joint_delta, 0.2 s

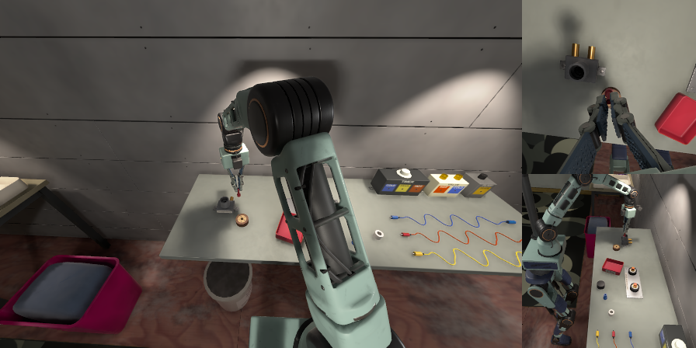R joints -29 35 -3 84 2 62 2, 523 253 174, -2 0 -100, 40 -92 -1, 7. Torso joints 400. Base. Camera 5 138 686, 76 3 -65, 3 -100 0

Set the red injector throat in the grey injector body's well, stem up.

R473557515409488530496493 B500500500
